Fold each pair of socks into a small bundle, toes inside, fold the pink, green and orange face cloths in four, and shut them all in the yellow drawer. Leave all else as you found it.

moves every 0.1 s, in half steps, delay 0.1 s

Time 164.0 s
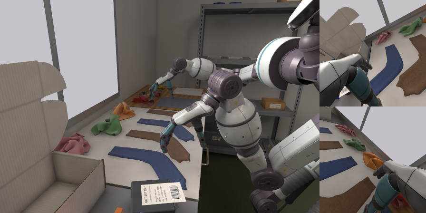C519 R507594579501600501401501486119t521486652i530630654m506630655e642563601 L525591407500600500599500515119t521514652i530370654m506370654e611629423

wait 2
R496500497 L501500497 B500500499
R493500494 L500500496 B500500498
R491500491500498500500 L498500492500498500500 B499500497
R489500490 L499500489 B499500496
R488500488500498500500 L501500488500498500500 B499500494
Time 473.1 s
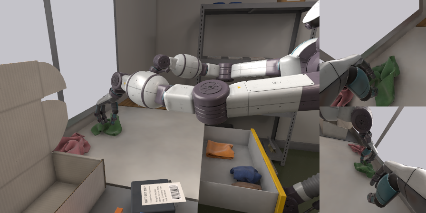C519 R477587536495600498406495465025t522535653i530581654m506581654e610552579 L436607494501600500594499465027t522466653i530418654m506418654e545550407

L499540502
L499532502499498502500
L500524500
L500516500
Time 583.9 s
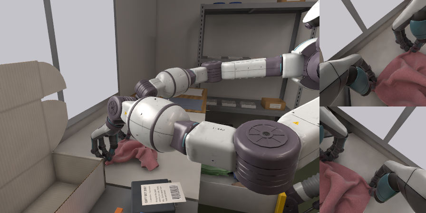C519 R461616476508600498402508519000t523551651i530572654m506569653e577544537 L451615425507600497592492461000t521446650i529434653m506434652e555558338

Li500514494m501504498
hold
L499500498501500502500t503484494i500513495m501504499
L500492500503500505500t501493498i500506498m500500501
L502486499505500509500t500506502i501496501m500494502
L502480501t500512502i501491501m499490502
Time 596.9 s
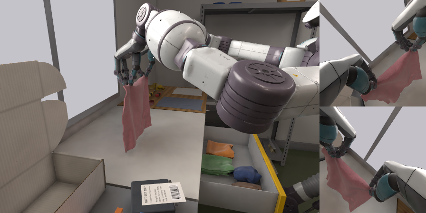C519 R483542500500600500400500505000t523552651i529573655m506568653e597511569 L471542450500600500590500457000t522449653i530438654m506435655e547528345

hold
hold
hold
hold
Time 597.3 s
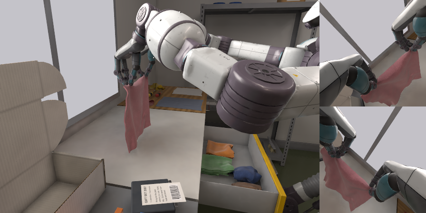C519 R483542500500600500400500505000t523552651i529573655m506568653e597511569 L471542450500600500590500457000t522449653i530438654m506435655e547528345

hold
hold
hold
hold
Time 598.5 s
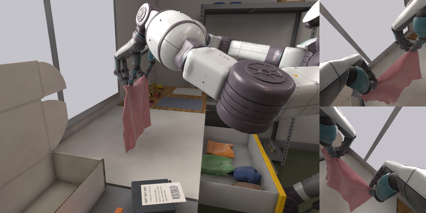C519 R483542500500600500400500505000t523552651i529573655m506568653e597511569 L471542450500600500590500457000t522449653i530438654m506435655e547528345

hold
hold
hold
hold
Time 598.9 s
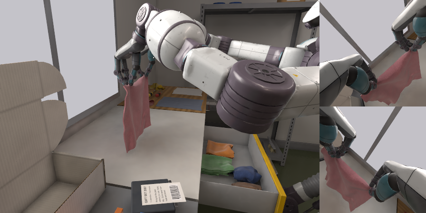C519 R483542500500600500400500505000t523552651i529573655m506568653e597511569 L471542450500600500590500457000t522449653i530438654m506435655e547528345

hold
R508508500 L508508500
R518518499 L518514499
R529528498 L528524497
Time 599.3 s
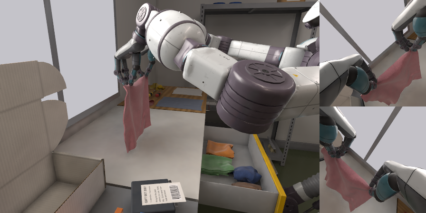C519 R484543500500600501400500505000t523552651i529573655m506568653e598512570 L472543450500600500590500457000t522449653i530438654m506435655e548529344

R534532497e521510523 L534528497
R538538496 L538534496
R538538496 L538534496
R539538498 L538536496e512514476
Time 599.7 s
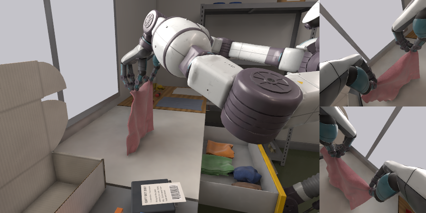C519 R491550499500600501400500505000t523552651i529573655m506568653e602514575 L479548449500600500590500457000t522449653i530438654m506435655e550533339

R539540498 L538540496e514514474
R539540498498500499500 L538538496
R538538496 L539538498
R538536496 L538538496
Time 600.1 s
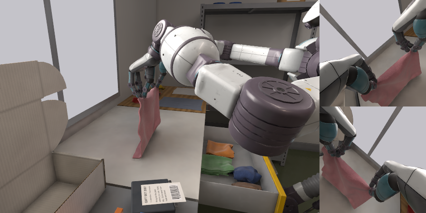C519 R499557498500600500400500505000t523552651i529573655m506568653e606518579 L486556448500600500590500457000t522449653i530438654m506435655e552537334

R538536496 L538538496
R540536495 L538538496
R540536495e519510516 L538536494
R540536495 L540536493
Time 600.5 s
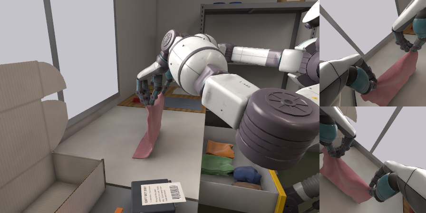C519 R507565497500600500400500505000t523552651i529573655m506568653e610522582 L494563447499600500590500457000t522449653i530438654m506435655e555540330

R540534495 L542536493
R542534495 L542536493
R542534493 L542534493e514508475
R542534493 L544532494e513508478
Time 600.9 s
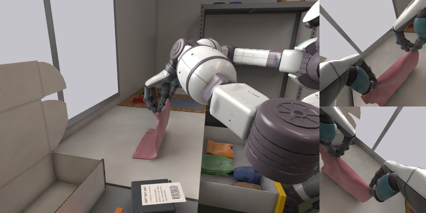C519 R515571496500600500400500505000t523552651i529573655m506568653e614525585 L502571446500600500590500457000t522449653i530438654m506435655e558544326

R544532494 L544530492
R544528492e518508514 L544530492
R542530493e515506510 L542530493
R533524493 L534526495
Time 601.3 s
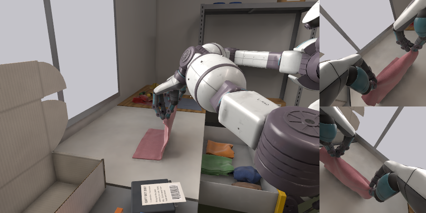C519 R523578495500600500400500505000t523552651i529573655m506568653e617527588 L511577444500600500590500457000t522449653i530438654m506435655e561546322

R526518495 L523518494499500498500
R512508497 L512508497
hold
R500500500
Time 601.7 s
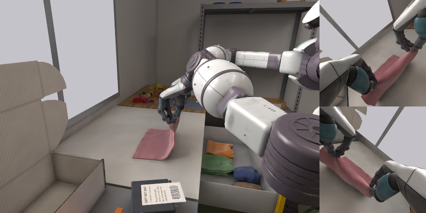C519 R528581494500600500400500505000t523552651i529573655m506568653e618528589 L515580443500600500590500457000t522449653i530438654m506435655e562547321

hold
hold
hold
R490504501 L492504500
R478510504499500498500 L482510503
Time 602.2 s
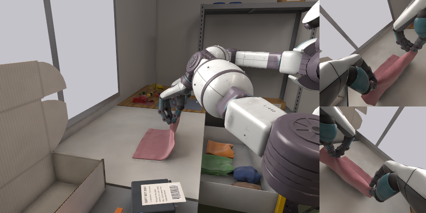C519 R528581494500600500400500505000t523552651i529573655m506568653e618528589 L515580444500600500590500457000t522449653i530438654m506435655e562547321

R466518505 L470520504499500498500
R460524507501500496500 L462524506499500496500
R456526508 L460526505499500496500
R456526508499500496500e482506486 L460524505499500498500e493504514
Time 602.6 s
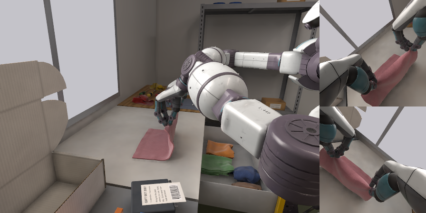C519 R521585495503600500400503505000t523552651i529573655m506568653e615530586 L509584444502600499590497457000t522449653i530438654m506435655e560549323

R458526507e482504486 L462526504499500498500e493502514
R458526507499500498500 L462526504499500498500
R460530507501500496500 L464530504497500497500
R460530507501500496500 L462530504497500497500
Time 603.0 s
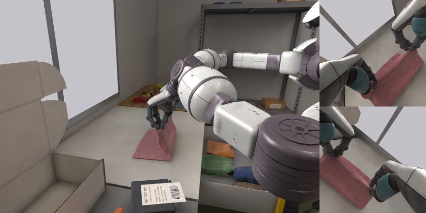C519 R512591497506600500400506505000t523552652i529573655m506568653e611532583 L501590445505600498590494457000t522449653i530438654m506435655e559550327

R460530507499500496500 L462530506499500496500
R461532509499500496500 L464532506499500496500
R462532506499500496500 L466532505499500496500
R463534508501500496500 L466534505497500497500
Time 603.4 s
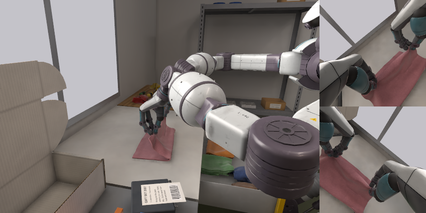C519 R505596498509600499401509505000t523552652i529573655m506568653e607535579 L494595446508600496590491457000t522449653i530438654m506435655e557553331

R462534506e478508479 L466534505497500497500
R462534506501500496500 L466534505499500496500
R464534506499500496500 L468534505499500496500
R468538505499500496500 L470536504497500497500e491506521
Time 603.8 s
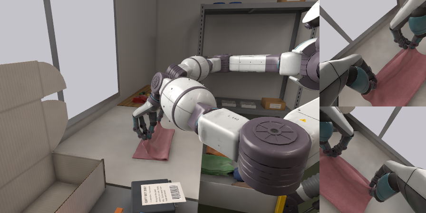C519 R497604499513599499401513504000t523551652i529573655m506568653e602537575 L487603447512599495589487457000t522449653i530438654m506435655e555555336

R469540506499500496500 L470536504497498497500e490502523
R471538506501500496500 L472536505499500496500
R474530505501500496500 L476530504499500496500
R484522502 L484524502
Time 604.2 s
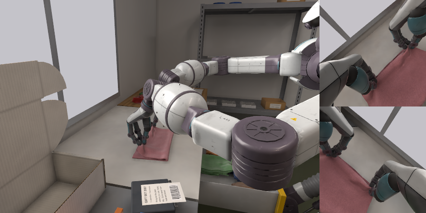C519 R492611501516599499401516505000t523551652i529573655m506568653e598540571 L482610448515599493589484457000t522449653i530438654m506435655e554556340

R492510500 L492510502
hold
hold
hold
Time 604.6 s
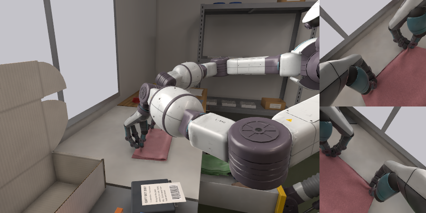C519 R491613501517599499402517504000t523551652i529573655m506568653e598541570 L481612448515599493589483457000t522449653i530438654m506435655e553557341

hold
R498502501t501518492i501483494m501496498 Lt503477491i499513494m500509496
R498502501501500502500t500508497i501490497m500499500 L498502501501500502500t501486495i499507497m500505497
R498502501499500504500t499493500i500500499m500506501 L498502501501500504500t500501499i500495500m500496499
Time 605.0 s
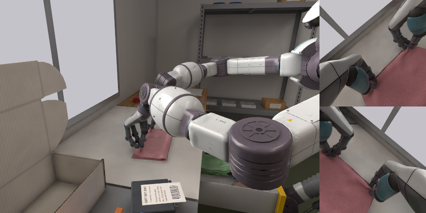C519 R490613501516599499401516505000t524551652i530572655m506568653e598541570 L480612448515599493589484457000t521449653i530437654m505435655e553557341

R498500501500500506500t498493502i499500500m500505502 L498502501503500505500t500502500m500497499
R496500501500500506500t498489502i500504500m500508501 L498500499503500505500t500506501i500494500m500494500
R498500501500500506500i500503501m500504501 L498502499502500506500i500497500m500496500
R498502501t499494500i500505500m500505500 L498502501501500504500t500506501i500494501m500495501
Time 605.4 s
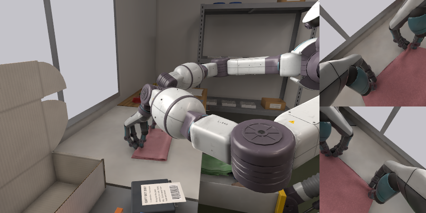C519 R490613501512599499401512504014t521540654i530575655m506576654e599542571 L480612448511599495590488457003t521454653i530431654m506430654e554558339

R498502501501500504500t500499500i500501500m500501500 L499502502503500503500t500502500i500498500m500499500
R496502501501500504500t500498500i500503500m500503500 L498500501503500505500t500504500i500495500m500496500
R498500501500500506500t500495500i500506500m500505500 L498500499t500507500i500493500m500493500
R498492501t500493500i500507500m500507500 L498490499t500510500i500490500m500490500
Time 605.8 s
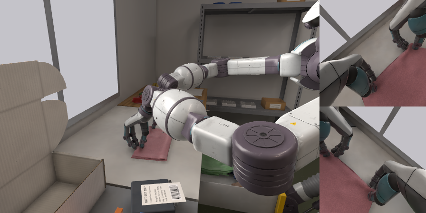C519 R489613501509600499400509504024t521536653i530581655m506581654e600543572 L479612448508600496590491457017t521460653i530423654m506423654e555559338

R498482501 L498480501t500510500i500491500m500491500
R498470501e496478501 L499468502t500506500
R500462500 L500464500
R500458500 L500460500
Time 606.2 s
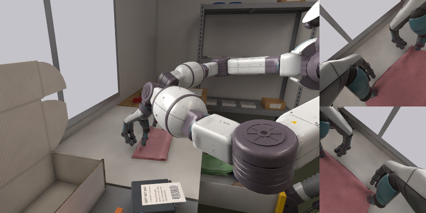C519 R489608501508600499400508504032t521532653i530584655m506584655e600540572 L479607449508600496590491457031t521468653i530416654m506416654e554557338

R501462502 L500462500
R500476500 L500476500
hold
L500500500500500500500
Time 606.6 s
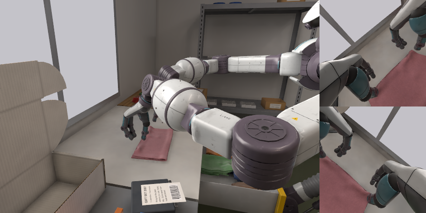C519 R489603501508600499400508504032t521532653i530584655m506584655e600538573 L479602449508600496590491457032t521468653i530416654m506416654e554555338

hold
L500500500
R503494505 L501498498501504502500
R508488512501500502500 L503496497501510502500e503492489
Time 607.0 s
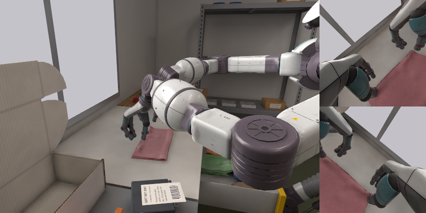C519 R489603501508600499400508504032t521532653i530584655m506584655e600538573 L479602449508600496590492456032t521468653i530416654m506416654e554555338

R512478522 L507490494501520502500t500501500i500499500m500499500
R518472528501500504500 L510486491503528503500
R523468531502500506500 L511488489503532503500t500502500i500498500m500498500
R525466532500500506500e536482534 L511488487503532503500i500499500
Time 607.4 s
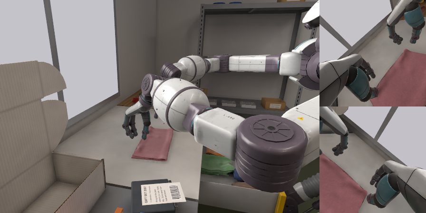C519 R492598507505600500400505505032t521532653i530584655m506584655e605536578 L481600447505600496581494441034t521469653i530415654m505415654e556554334

R525466532499500504500 L511488489502534501500i500499500
R526468534499500504500 L511490489504534501500
R530472533501500504500 L511496487504534501500t501502500i500499500m500499500
R530472533501500504500 L511496487504534501500
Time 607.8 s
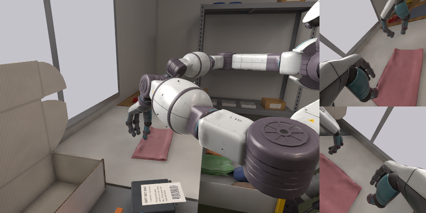C519 R497591513502600500400502505032t521532653i530584655m506584655e613533584 L483598444502600497565497424036t521470653i530414654m505413654e558553329

R530472533501500504500 L511496489502534501500i500499500
R532472533499500504500 L511498487502534501500e507496486
R532472533499500504500e543486530 L513502486502532501500i500499500m500499500
R534474532e543484528 L513502486504532501500
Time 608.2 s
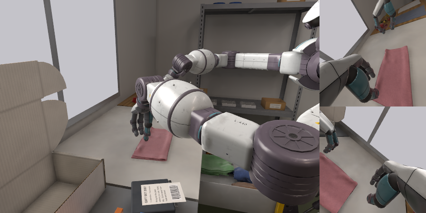C519 R503586520498600500400498505032t521532653i530584655m506584655e621531590 L485597442500600499546499411038t522472653i530413654m505413654e559553326

R536474532501500504500e545486527 L513502488504534499500t500501500i500499500
R537476531e544490525 L511506487504534499500
R539476531499500504500e549492526 L513508486502534499500i500499500m500499500
R539476531499500504500 L513508486502534499500
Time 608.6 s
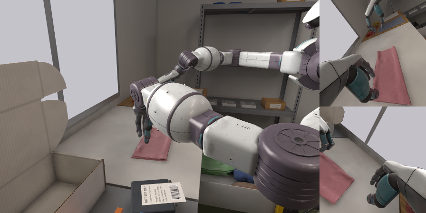C519 R511581526495600500400495505032t521532653i530584655m506584655e630529596 L488598439499600501523501403040t521472653i530412654m505412655e561554325

R542478532 L513508486502534499500t500501500
R543478530501500504500 L511510487504534499500
R545478529 L513512486504534499500t500501500i500499500m500499500
R545480529499500504500 L513514486504534499500t500501500
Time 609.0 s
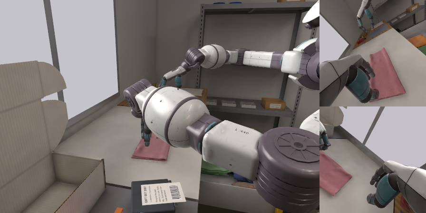C519 R519576532492600501400492505032t521532653i530584655m506584655e641528601 L490600437500600504500504400041t521473653i530411654m505411655e561557326

R541482528 L511512489502530499500
R532488520 L508510492501522498500
R520492513500500500500 L507506496499514498500
L503506497
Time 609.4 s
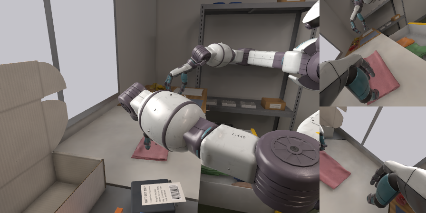C519 R526573536490599500401490505032t521532653i530584655m506584655e650528604 L492602435501600505482505402042t521473653i530410655m505410655e560559328

L499502498
hold
hold
L502508501e501496498
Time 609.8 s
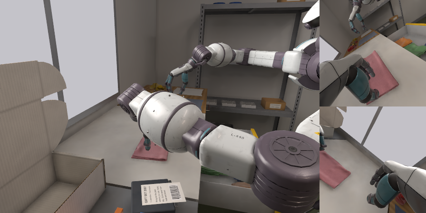C519 R526573536490600500401490505032t521532653i530584655m506584655e650527604 L492602435501600505482505402043t521473653i530410655m505410655e560559328

L502516499500498500500
L502524499
L503530497500498500500
L504534499500498500500
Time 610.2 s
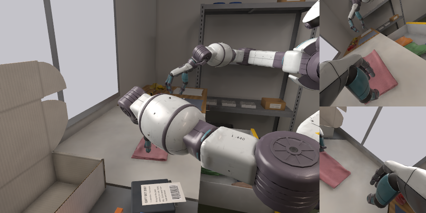C519 R526573536490600500401490505032t521532653i530584655m506584655e650527604 L493607435501600505483505402043t521473653i530410655m505410655e561560327

L502534499
L502534499
L502532499
L500526500
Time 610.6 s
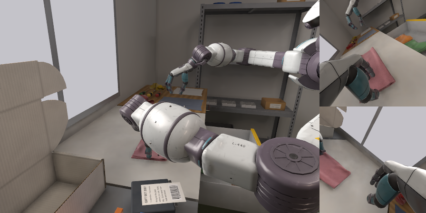C519 R526573536490600500401490505032t521532653i530584655m506584655e650527604 L493613435501600505484505401043t521473653i530410655m505410655e562563327

L500518500
L500510500
hold
hold
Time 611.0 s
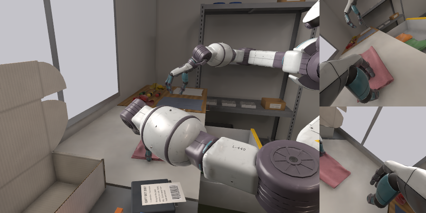C519 R526573536490600500401490505032t521532653i530584655m506584655e650527604 L493615435501600505484505401042t521473653i530411654m505411654e563564328

L501506502t500498500i500501500m500501500
L501506504t500496500i500502500
L502506506t501487498i500508499m500504499
L502506506t502478494i499514497m501507498
L502506506t502475493i499516496m501509498
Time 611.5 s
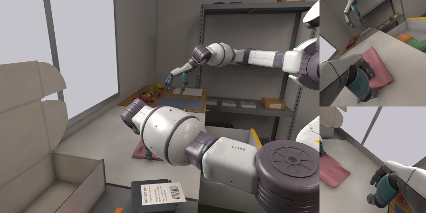C519 R526573536490600500401490505032t521532653i530584655m506584655e650527604 L493615436501600505484505401024t522461651i530418653m506415653e562564328

L502504506t501482495i500513497m500508499
L502504506i500509498m500505500
L500504506t500491498i500509498m500504500
L502504506t501490496i500510497m500505499e496494501
